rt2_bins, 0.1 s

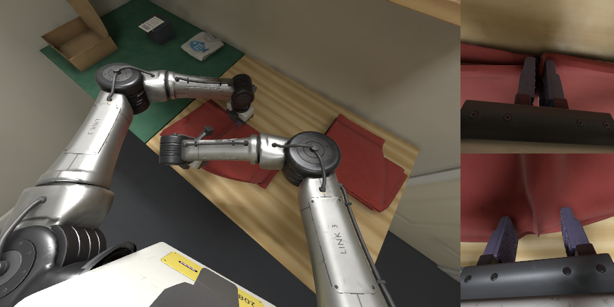R 342 216 39, 31 -5 -95, -15 -99 0, 56. L 557 143 26, 0 0 -100, -29 -96 0, 10. Base. Head 25 69. Camera 211 24 583, 33 15 -93, 42 -91 0

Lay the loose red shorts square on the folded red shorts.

0 126 128 129 129 134 130 81 128 128 129 128 128 128 241 128 128 128 128 128
